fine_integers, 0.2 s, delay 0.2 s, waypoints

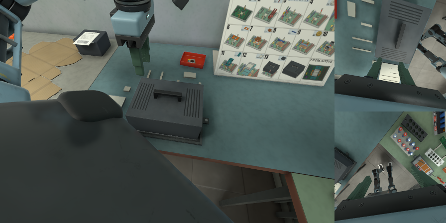R 387 -192 316, 0 0 -100, 0 -100 0, 110. L 378 304 187, -1 1 -100, -84 -55 0, 45. Base. Head 43 54. Camera 198 50 399, 43 40 -81, 69 -73 0
38720,-19173,31613,-31412,0,17,11000,37767,30391,18655,-27615,14937,118,4522,0,0,0,7548,9410

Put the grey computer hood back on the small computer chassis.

done
